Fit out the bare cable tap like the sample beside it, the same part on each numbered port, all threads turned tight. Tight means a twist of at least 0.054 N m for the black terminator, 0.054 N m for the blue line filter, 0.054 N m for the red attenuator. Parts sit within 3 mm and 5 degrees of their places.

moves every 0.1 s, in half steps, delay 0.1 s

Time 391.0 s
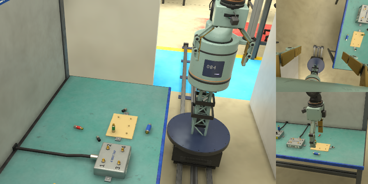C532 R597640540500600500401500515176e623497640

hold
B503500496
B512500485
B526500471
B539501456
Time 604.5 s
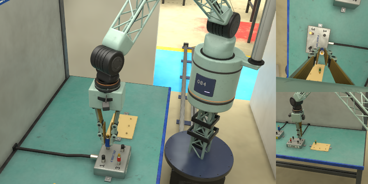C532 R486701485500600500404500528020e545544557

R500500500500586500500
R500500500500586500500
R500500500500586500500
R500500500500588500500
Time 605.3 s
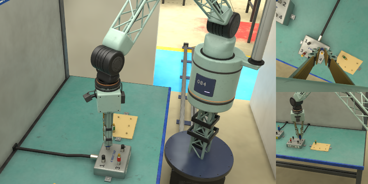C532 R486701485500600500497500600020e545544557

R500500500500588500500
R500500500500588500500
R500500500500588500500
R500500500500588500500
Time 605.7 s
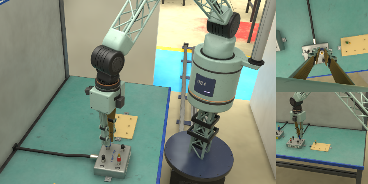C532 R486701485500600500556500583020e545544557

R500500500500588500500
R500500500500588500500
R500500500500588500500
R500500500500588500500
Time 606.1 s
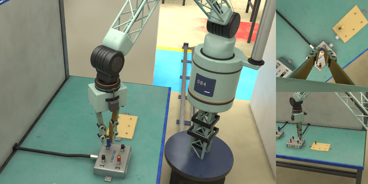C532 R486701485500600501594500535020e545544557

R500500500500588500500
R500500500500588500500
R500500500500564500500
R500500500500530500500
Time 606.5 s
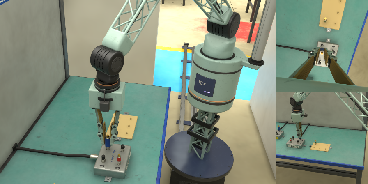C532 R486701485500600501598500481020e545544557

hold
hold
R500500500500500500523
hold
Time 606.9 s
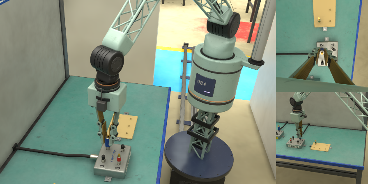C532 R486701485500600500595500468020e545544557

hold
hold
hold
hold
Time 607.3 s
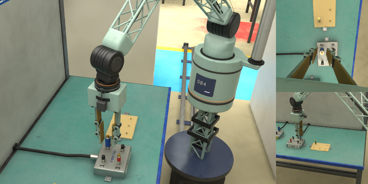C532 R486701485500600500595500468043e545544557

R500494500
R500476500
R500452500
R500428500
R500416500500500500500
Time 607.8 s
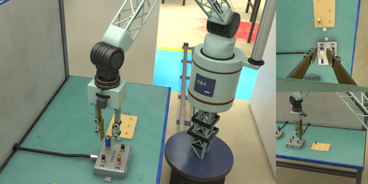C532 R486694485500600500595500468043e547539560

R500410500
R500412500
R500424500
R500442500
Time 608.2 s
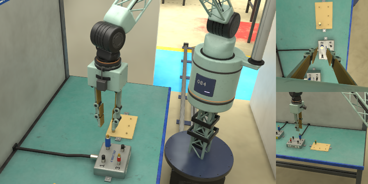C532 R486678485499600500595500468043e551533564

R501464498
R500480500
R500494500
hold
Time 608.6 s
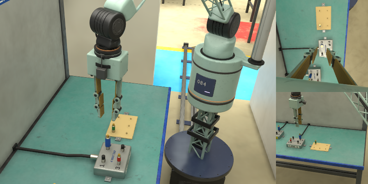C532 R486669485500600500595500468043e552529566

hold
hold
hold
hold
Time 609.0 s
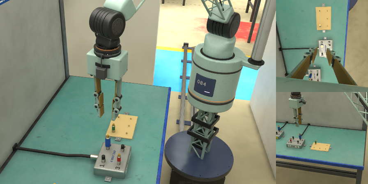C532 R486669485500600500595500468043e552530566

hold
hold
hold
hold
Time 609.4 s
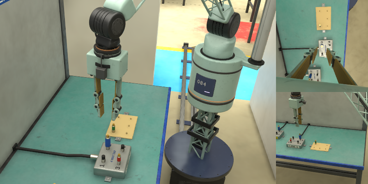C532 R486669485500600500595500468043e552530566

done
